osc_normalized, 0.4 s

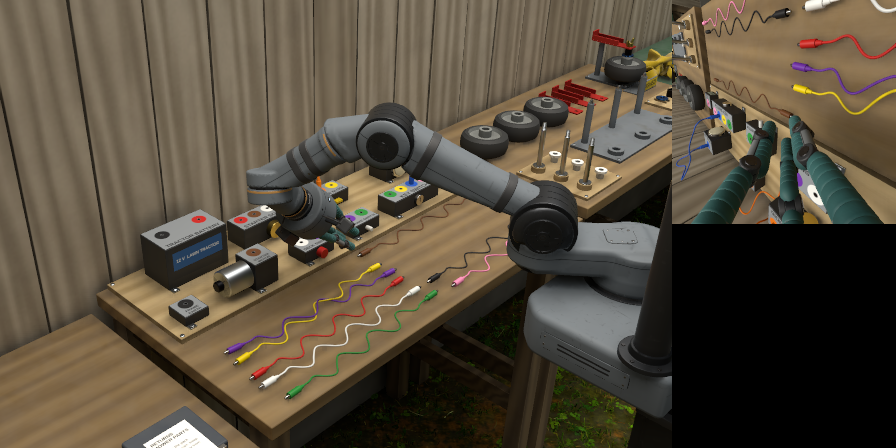R 595 133 81, 6 -73 -68, -73 44 -53, 21. Base. Camera -401 1159 937, 61 -61 -50, -70 -71 1

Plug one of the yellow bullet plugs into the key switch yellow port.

[-0.064, -0.074, -0.142, -0.234, 0.283, 0.229, 0.67, 0.000, 0.000, 0.000]
